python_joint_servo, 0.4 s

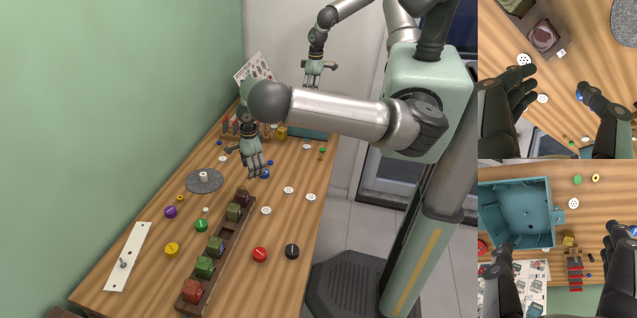R joints -19 128 23 131 -64 26 61, 400 -336 269, 1 0 -100, 0 100 0, 126, tips 0 -75 145, 23 74 147, 0 74 147, -23 74 147. L joints 108 26 -116 100 -70 13 -59, 527 131 151, -1 1 -100, 74 -67 -1, 57, tips 0 38 145, 23 -37 146, 0 -37 147, -23 -37 147. Torso joints 789. Base. Camera 212 949 859, 32 -73 -60, -93 -36 -5
right.servo_j([-0.328, 2.242, 0.408, 2.285, -1.122, 0.450, 1.071])
right.gripper.move(0.126)
right.move_thumb(0.000, -0.075, 0.145)
right.move_index(0.023, 0.074, 0.147)
right.move_middle(0.000, 0.074, 0.147)
right.move_ring(-0.023, 0.074, 0.147)
left.servo_j([1.886, 0.449, -2.027, 1.751, -1.218, 0.228, -1.027])
left.gripper.move(0.057)
left.move_thumb(0.000, 0.038, 0.145)
left.move_index(0.023, -0.037, 0.146)
left.move_middle(0.000, -0.037, 0.147)
left.move_ring(-0.023, -0.037, 0.147)
torso.move(0.789)
base.move(0.000, 0.000, 0.000)

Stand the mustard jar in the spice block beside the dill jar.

right.servo_j([-0.327, 2.242, 0.409, 2.287, -1.122, 0.450, 1.074])
left.servo_j([1.758, 0.212, -2.028, 1.606, -1.150, 0.169, -1.088])
left.gripper.move(0.058)
left.move_thumb(0.000, 0.039, 0.145)
left.move_index(0.023, -0.038, 0.146)
left.move_middle(0.000, -0.038, 0.147)
